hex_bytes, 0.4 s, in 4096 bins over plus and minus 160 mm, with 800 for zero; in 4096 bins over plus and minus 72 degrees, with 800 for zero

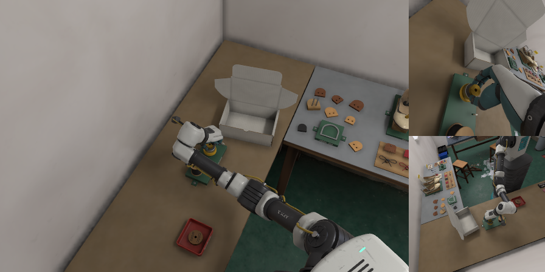R -28 1162 780, -1 100 -1, 70 1 71, 25, tips 14 27 124, 24 67 125, 6 66 125, -10 42 56, -22 41 51. Base. Camera 2051, -3 82 58, 100 4 0

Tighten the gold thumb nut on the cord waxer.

8048037FD8007FDA51E618117FD8058008008008037F07FA8028167F77F68177FB800800800
